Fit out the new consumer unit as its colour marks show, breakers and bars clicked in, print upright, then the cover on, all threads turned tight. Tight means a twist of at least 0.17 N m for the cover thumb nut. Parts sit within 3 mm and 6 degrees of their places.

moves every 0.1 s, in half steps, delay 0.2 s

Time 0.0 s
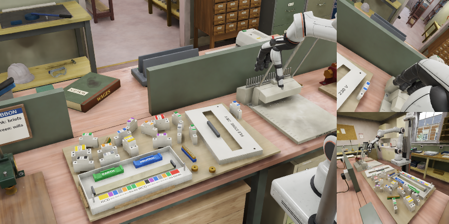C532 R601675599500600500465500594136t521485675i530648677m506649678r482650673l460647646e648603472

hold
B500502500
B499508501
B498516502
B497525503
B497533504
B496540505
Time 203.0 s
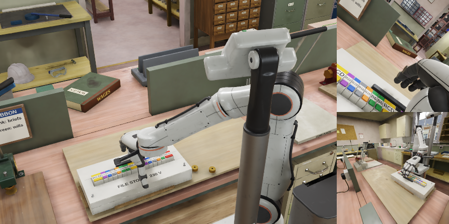C532 R461719514495598521458479588136t522450652i530659669m506663669r482663665l461657639e567610443

Rt499504502l499505496
Rt500505503l498505495
Rt500505505
Rt500502505
Rt500502505
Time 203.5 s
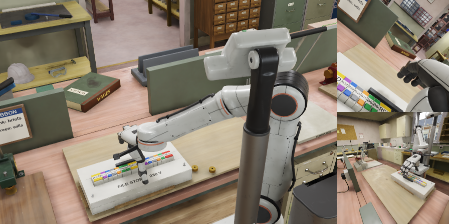C532 R461717514495598521458480588136t521455654i530668664m506669665r482669659l460664633e567610442

R504500501t500502504
R505500503t500504503
Rt500506503
hold
hold
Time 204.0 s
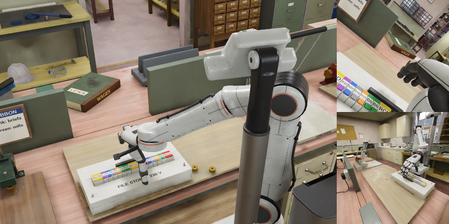C532 R462717514495598521458480588136t521460662i530668664m506669665r482670659l461662635e567610442

hold
Ri500500501m500499500
Rt500503503i498496504m500483504r500491503l499504497
Rt500510507i494489509m500430493r500449506l501478512
Rt498517510i493480511m502406465r502400475l505427512
Rt498518509i494484509m503418439r503404442l509396478
Rt501511505r501442434l508420440
Rt502505502r501484458l503466444
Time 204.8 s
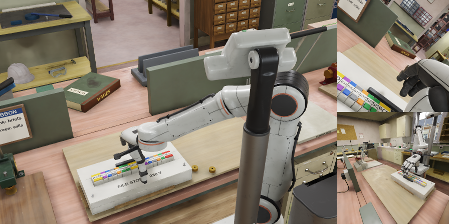C532 R462717514496598520458480588122t520476671i524654674m506585646r485590653l463613651e567610442

Rm500498492r501498489l501496469
Rr501500497l501500495
R504500501t500508502i500490502r501500496l501500495
R522498504498512500500t500514502i500485502
R545498507496526501500t500517502i500482502r500500497
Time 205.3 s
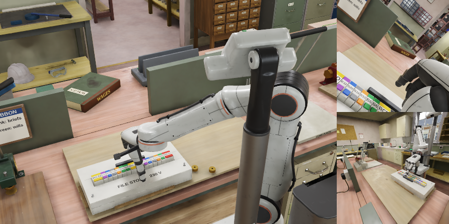C532 R462717514495598521458480588099t522485675i522649676m508562606r485557598l469555588e568610442

R571498513494542501500t500512500i500486500
R594500519492554498500t499510499i499488500
R602498521492560500500t499510500i499488500
R606498520492562500500t500512500i500487500
R606500520492562500500t500512500i500488500
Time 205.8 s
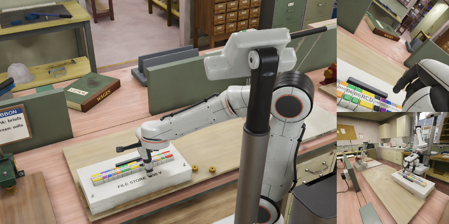C532 R476717517500599517485484598069t522504677i522626678m508562605r486557594l469555585e571610441

R608500520492564500500t500510500i500488500
R608502520494564501500t500510500i500488500
R608504520494562501500t500510500i500495500
R608510520493562503500t500510500i500495500
R610516523493564503500t500500499i500496500
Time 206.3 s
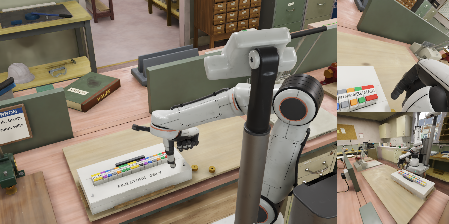C532 R508718522503600506547493588040t521522677i521605678m509562605r486557594l469555585e574611437

R604532520495562503500t501505499i501489499m500500497r500500497l501501498
R594548518497556504500t500503500i500499500m500500501r500501500l501500500
R569556512500538500500t500507500i500496499m501500500r500500499l501500499
R538554506500520498500t500501500i499504500m500500502r500500502l500500501
R516534501
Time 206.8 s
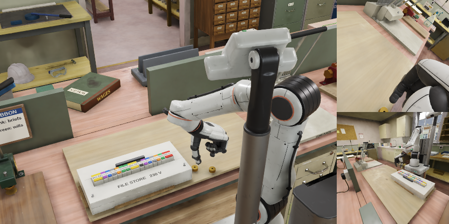C532 R534726527498600500586502551029t521530676i522599678m509562604r486557593l470556584e568610439

R504512501t500498500r500500501l500500501
hold
hold
R500512500t500501500i500499500
R498524500t500504500i500496500
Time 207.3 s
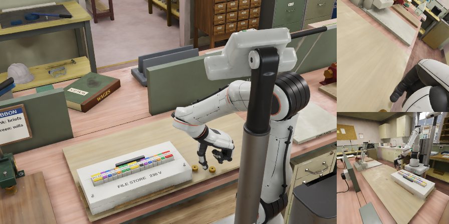C532 R537732527499600500588501547030t521531676i522601678m509562605r486557594l470556585e565610441

R498528500
R500522500t500504500i500496500
R500514500t500503500i500496500
R500508500
Rt500503500i500496500
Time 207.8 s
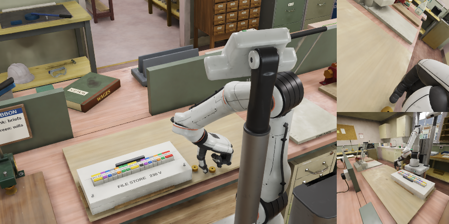C532 R537738527500600500588500547023t522535676i522598678m509562605r486557594l470556585e562610445

Ri499496500
Rt499503500i499496500
Rt500503500i500496500
Rt500503500i500495500
Rt500503500i500495500
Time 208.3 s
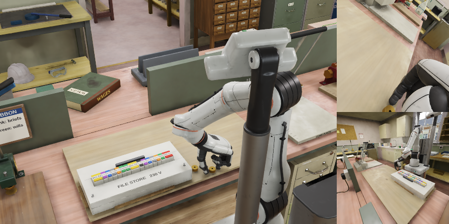C532 R536739527500600500588500547017t521539676i521593678m509562605r486557594l470556585e562610446

Rt500503500i500495500
Rt500503500i501495500
Rt500503501i500499500
Rt500503500i500496499r500500499l501500499
Rt501508498i501492497m500500496r500500496l501500496
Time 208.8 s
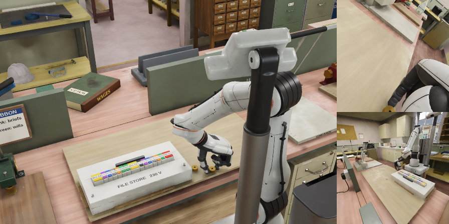C532 R536739527499600500588500547011t521542676i522587678m509562605r486557594l470556585e562610446

Rt501511496i502487496
Rm500500495r500500496l501501496
Rt501513497i502488497m500500495r500500496l501501496
Rr500500496
R500496500m500500496r500501496l500501497
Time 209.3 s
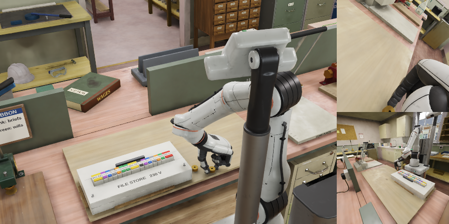C532 R536739527499600500588500547009t522543676i522586678m509562601r486557590l470556581e562610446

R498472500m500500496r500501496l500501497
R495446497500494500500
R476426489500476500500t500511497i501487496m500500496r500501496l500501497
R457422483500458498500m500500496l500501497
R445438478500446498500
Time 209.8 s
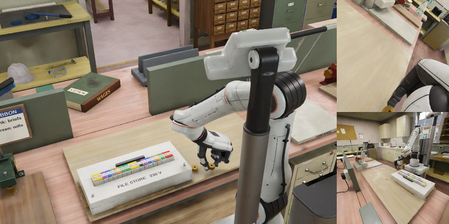C532 R536733527499600500588500548009t522544676i523586678m509562595r486558584l470558576e565610442

R438458475498440500500t501512497m500501497r499502498l500501498
R436472474498438502500
R435480476498440502500
R437488477500440502500m500501499r500502499
R436494474500438502500
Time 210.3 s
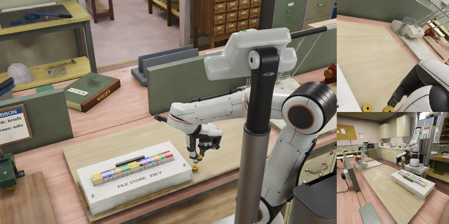C532 R519718520501600501550499586010t522543676i522586678m509563590r486560580l469559572e581613429

R438496473498438502500
R438498475497440504500
R437500477499440504500
R435500476499438504500
R436500474497438504500
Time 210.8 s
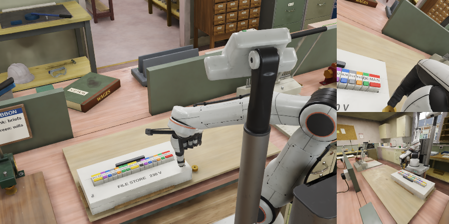C532 R504716514501600500502500600010t522543676i522586678m509564589r486561579l469559572e587615427

R436500474497440504500
R437500477499440504500
R439500477499442504500
R447500481497448504500
R449500481497450504500
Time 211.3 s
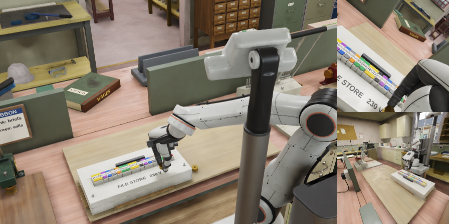C532 R487716508502600501447500585010t522543676i522586678m509564589r486561579l469559572e587615428

R451500482497454504500
R452500484497456504500
R452500484497456504500
R452500484499456506500
R453500480497454504500
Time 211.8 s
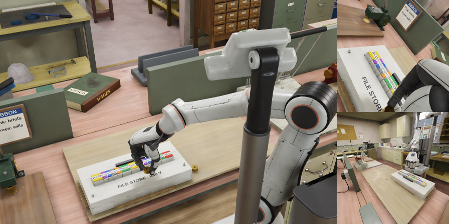C532 R471716502502600501413501549010t522543676i522586678m509564589r486561579l469559572e577612434

R447500479497448504500
R439500477497444504500
R435500476497440504500
R435500476496440501500
R435500476496440501500
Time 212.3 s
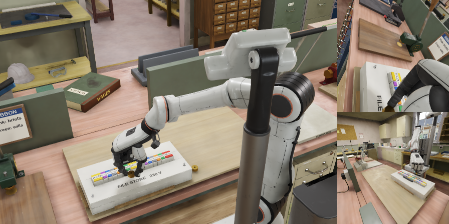C532 R457716496501600502400501503010t522543676i522586678m509564589r486561579l469559572e563610444

R435500476495440503500
R437502477495440503500
R437502477498440502500t499512497
R439502477498442502500
R443502478498444502500
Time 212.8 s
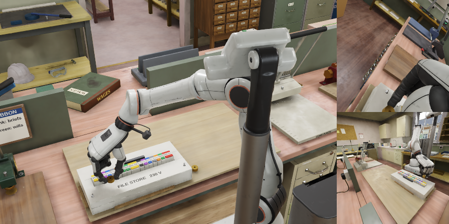C532 R439716490501600501414501449010t522543676i522586678m509564589r486561579l469559572e542614458

R457504483498456502500
R468504487498468500500
R485502493498484500500
R496500497
hold
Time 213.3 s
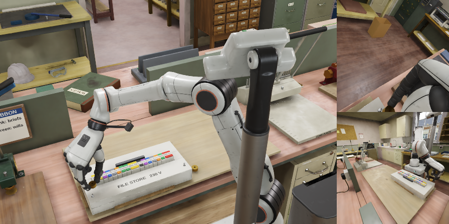C532 R426717485501600501442501418010t521544676i522586678m509564589r486561579l469559572e526621466

hold
R507504487500500502500
R509510475499500504500
R508512479
R504512493
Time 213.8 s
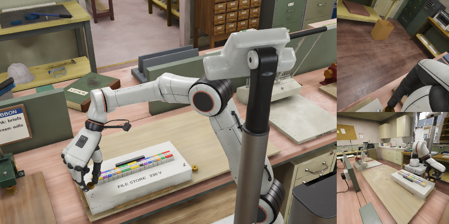C532 R427718483500600500443500418010t521544676i522586678m509564589r486561579l469559572e527620465

R502512500t502512497
R502512500
R502512498
R502512498
R502510498
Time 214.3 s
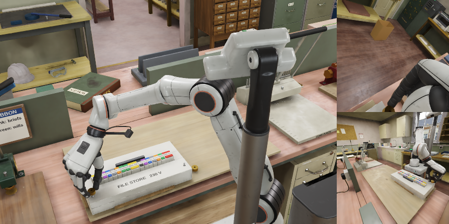C532 R427722481499600500443499418010t522543676i522586678m509564589r486561579l469559572e526620465

R502508500500502500500
R502504500500516500500
R502502500500530500500
R502502500500536500500
R502502498500538500500
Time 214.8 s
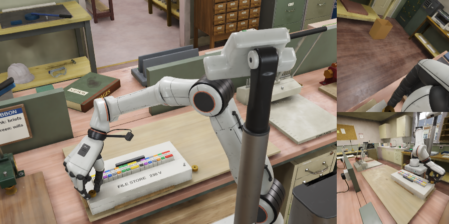C532 R427724482499600500436499423010t522543677i522585678m509564589r486561579l469559572e528619464

R502502498502538502500
R502502500502540502500
R502502500500540500500
R502502500500536500500
R502496498502522502500
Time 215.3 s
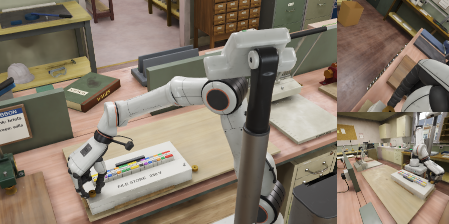C532 R427724482499600500413499450010t522543677i522585678m509564589r486561579l469559572e536615459

R502492498
hold
R502494500500500500500
hold
hold
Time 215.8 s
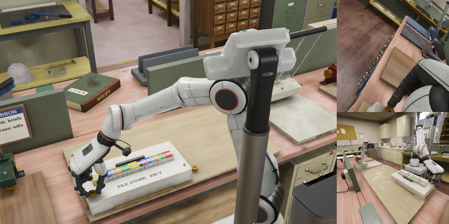C532 R427724482499600500407499462010t522543677i522585678m509564589r486561579l469559572e539614457

R502496500t500510498i501492498
R504498501t500503499i500497499
R504500501t500499500i500501500
Rt500498500i500501500
Rt500498500i500501500
Rt500497500i500502500
Rt500495500i499507499m500499502r500499502l500499502
Rt500490500i499515499m500501505
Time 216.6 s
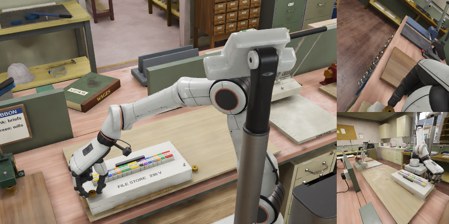C532 R427724482499600500407499462015t522540677i522588678m509564589r486561579l469559572e539614457

Rt500492500i500512500m500500507r500497508l501497507
Rt500496500i500507500m500496508r500498505l501498504
R502498498498500500500m500497510r500496506l501498508
R514498503m499499508r500499507
R529500510m500500503l501499505
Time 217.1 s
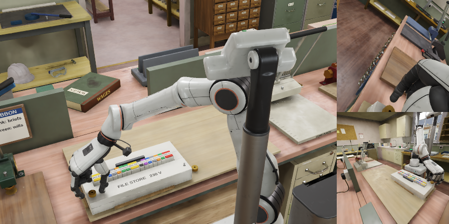C532 R427724482499600500407499462029t522531677i522601678m509562598r486558586l469556578e539614457

R526500522m500501503r500501505
R512498531500500498500l501500502
R514500531i500497500
R523500527i500495500l500500501
R535498518i500494500
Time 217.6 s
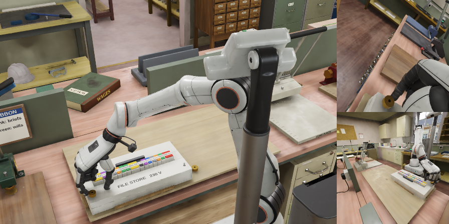C532 R432724488500600499407500462030t522532677i521605678m509562605r486557594l470555584e540614458

R540498504i501493500
R540500486i502492499
R533500468
R517500459
R496498458
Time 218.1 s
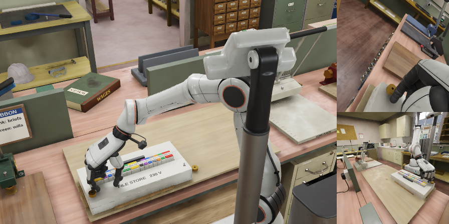C532 R440724489500600499407499463026t522532677i522597678m509562605r486557594l470555585e544613457

R480498467i500503501
R472498480i499504501
R467500493i499506501
R468500508i498507501
R473498523i498507501
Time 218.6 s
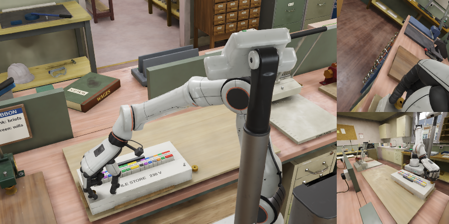C532 R435724480501600499407500462026t522532677i523597678m509562605r486557594l470555585e544612454

R483498533i498503500
R499498536
R511500535i499498499
R523498527
R533498519i500495499
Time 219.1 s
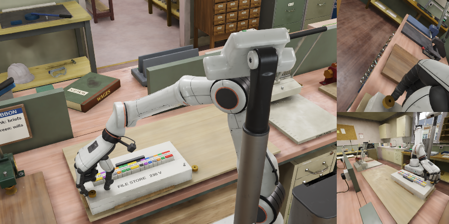C532 R431724487501600499407500462031t522532677i521606679m509562605r486557594l470555585e540614458

R540498502i501494499
R541500488
R531500470i502495500
R517500459
R499500457
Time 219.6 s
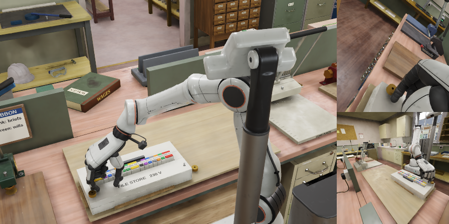C532 R440724488499600499407499463027t522532677i521598677m509562605r486557594l470555585e546612456

R483500464
R470498477i500504501
R465498491i499505501
R468500508i499506501
R471498521i498506501
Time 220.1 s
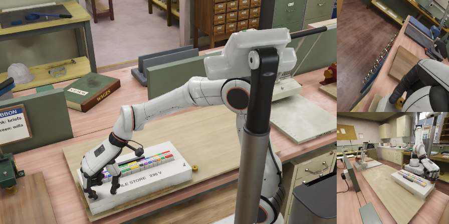C532 R435725480501600499407500462026t522532677i523597678m509562605r486557594l470555585e544612454

R478490518i498503500
R485480505
R490474498i500499499
R493474496i500498500
R493484496
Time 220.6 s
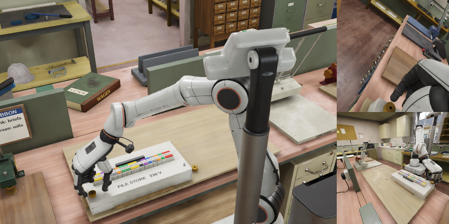C532 R429721482501600499407500462029t522532677i521603678m509562605r486557594l470555585e540614456

R491494496
R493498496
hold
hold
hold
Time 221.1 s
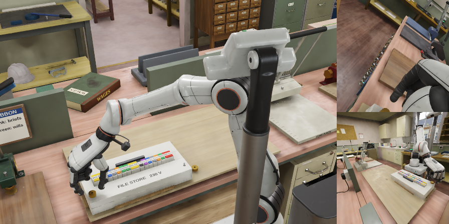C532 R427720482500600499407500462029t522532677i521602678m509562605r486557594l470555585e540614456

hold
R509514504500500502500
R517528506502500502500
R521526506
R518512510
R514504521
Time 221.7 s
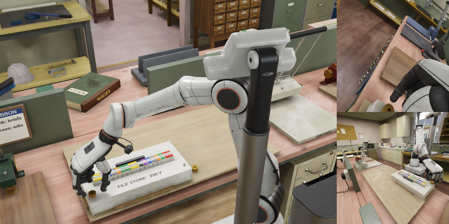C532 R430724483499600500407499462029t522532677i521602679m509562605r486557594l470555585e540614456

R510502531
R516500532i501496499
R527500526
R538498514i501494499
R543498499
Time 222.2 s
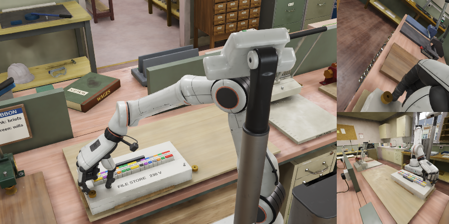C532 R432725489499600500407499462030t522532677i521604679m509562605r486557594l470555585e540614458

R539500479i501495499
R527500467
R509500459
R490498461i500502501
R475498472i500503501
